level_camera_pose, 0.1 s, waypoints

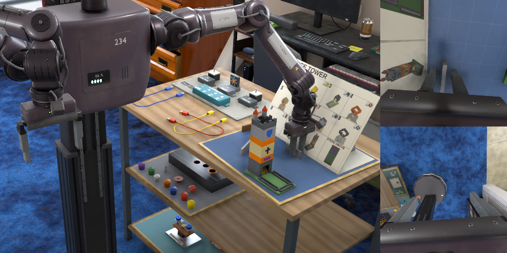R -296 650 1082, 0 100 0, -85 0 -53, 110. L 411 1026 1731, 0 100 0, -83 0 -56, 31. Base. Camera 1861, 1 48 88, 100 -2 0
R426663520500600500415500447110 L603756683500600500417500444031 B500500500

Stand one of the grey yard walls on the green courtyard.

L603757683500600500418500443031
